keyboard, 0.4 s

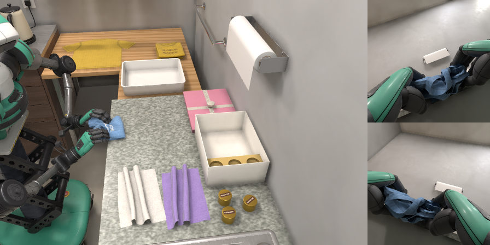R -351 878 971, 75 26 61, 30 -95 4, 5, tips 16 38 123, 22 58 127, 1 57 126, -13 52 122, -28 50 109. L -360 883 1046, 92 29 -26, -31 95 -5, 4, tips 15 -42 121, 20 -60 124, 4 -62 124, -13 -59 122, -28 -60 109. Base. Camera 890, 0 64 77, 100 0 0

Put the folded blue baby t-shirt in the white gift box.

R> x5 L> a1 r4 w1 x4 thumb 1 -6 -4 index 0 5 -2 middle 0 3 -1 ring 0 2 0 little 0 1 0
